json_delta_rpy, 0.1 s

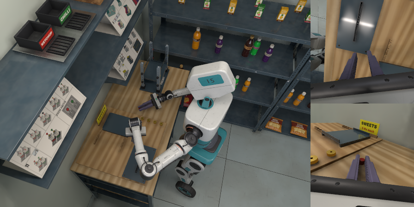R 559 40 17, 60 76 -26, 79 -62 0, 17. L 371 337 153, 0 0 -100, 81 59 0, 32. Base. Camera -130 882 1727, 30 -46 -83, -85 -53 -1

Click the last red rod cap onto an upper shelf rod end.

{"right": {"position": {"x": -0.7, "y": -0.9, "z": 16.5}, "rotation": {"roll": 0.2, "pitch": 0.1, "yaw": -0.2}, "grip": 0.00}, "left": {"position": {"x": 6.8, "y": -24.3, "z": 2.5}, "rotation": {"roll": -3.8, "pitch": 0.4, "yaw": 0.5}, "grip": 0.00}}
